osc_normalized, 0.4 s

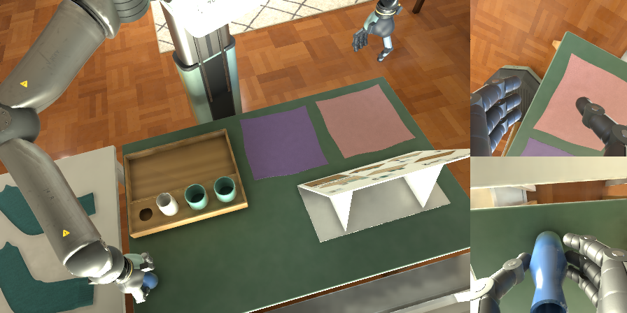R 442 -572 59, -1 1 -100, -94 34 1, 39, tips 0 -29 145, 23 27 147, 0 27 147, -23 27 146. L 273 451 155, 1 0 -100, 100 0 1, 68, tips 0 44 145, 23 -42 146, 0 -42 146, -23 -42 146. Base. Camera 733 -363 933, -45 22 -87, 57 82 -9

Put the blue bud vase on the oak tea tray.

[0.000, 0.000, 0.000, 0.000, 0.000, 0.000, 0.39, 0.000, -0.024, 0.000, 0.000, -0.036, 0.000, 0.000, 0.011, 0.000, 0.000, -0.036, 0.000, 0.000, 0.000, 0.000, 0.000, 0.000, 0.000, -0.07, 0.000, 0.000, 0.000, 0.000, 0.000, 0.000, 0.000, 0.000, 0.000, 0.000, 0.000, 0.000, 0.000, 0.000, 0.000]
